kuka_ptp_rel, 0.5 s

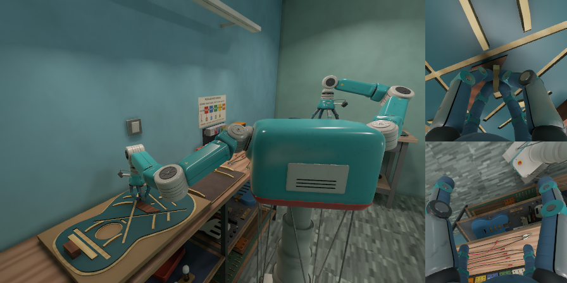R joints 104 64 -63 110 -61 103 164, 371 -195 346, 0 0 -100, 0 100 0, 126, tips 0 -73 123, 72 0 123, 0 72 123, -72 0 123. L joints -59 43 65 101 -107 97 -2, -38 699 68, 0 1 -100, 73 68 1, 13, tips 0 13 123, 13 0 123, 0 -14 123, -13 0 123. Torso joints 467. Base. Camera -768 257 556, 95 14 -28, 14 -99 -2

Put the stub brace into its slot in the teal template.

L: PTP_REL {A1 -2.81, A2 -7.66, A3 7.55, A4 -8.65, A5 -2.04, A6 0.71, A7 -35.53}
L: GRIP(0.2)
